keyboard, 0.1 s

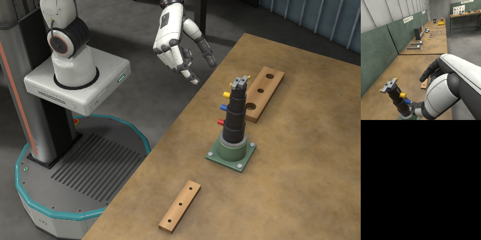R 62 764 969, 60 72 -36, -52 0 -86, 44, tips 21 21 177, 22 112 178, 9 61 105, -14 57 94, -30 55 84. Base. Camera 1043, 0 70 71, 100 0 0

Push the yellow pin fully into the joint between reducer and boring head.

esc
